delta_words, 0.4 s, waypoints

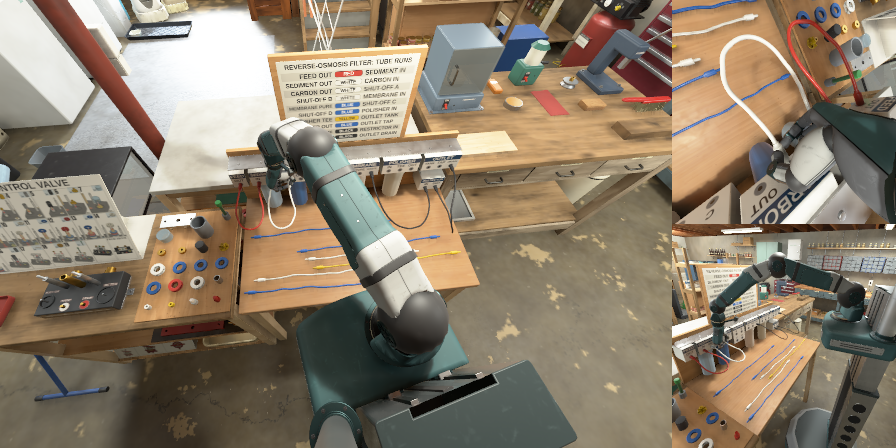R -181 783 660, 49 80 35, -77 58 -26, 3, tips 21 32 109, 19 54 109, 7 45 63. Base. Head -18 58. Camera 980, 0 85 53, 100 0 0

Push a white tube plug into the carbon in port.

R left 1 up 2 away 3 tipaway 5 ccw 3 tipleft 2 close 3t500520486i505480485m500500500 B500500499 E500500
